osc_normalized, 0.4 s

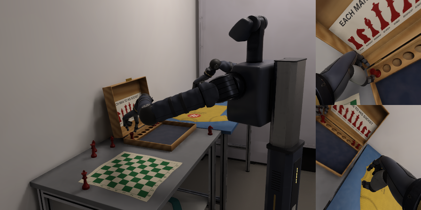R 542 -223 223, -1 0 -100, 94 34 0, 22, tips 15 21 124, 15 73 125, 6 43 74, -10 40 66, -21 39 59. L 665 262 83, 4 1 -100, -95 -32 -4, 19, tips 15 -23 124, 15 -72 125, 6 -43 74, -10 -40 66, -21 -39 59. Base. Camera -555 1191 608, 71 -67 -24, -69 -72 -4

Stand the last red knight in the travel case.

[0.000, 0.000, 0.000, 0.000, 0.000, 0.000, 0.55, 0.000, 0.000, 0.000, 0.000, 0.000, 0.000, 0.000, 0.000, 0.000, 0.000, 0.000, 0.000, 0.000, 0.000, 0.000, -0.327, -0.145, 0.276, -0.002, 0.005, -0.264, 0.57, 0.000, 0.000, 0.000, 0.001, 0.006, 0.000, 0.000, 0.000, 0.000, 0.000, 0.000, 0.000, 0.000, 0.000, 0.000, 0.000, 0.000, 0.000]
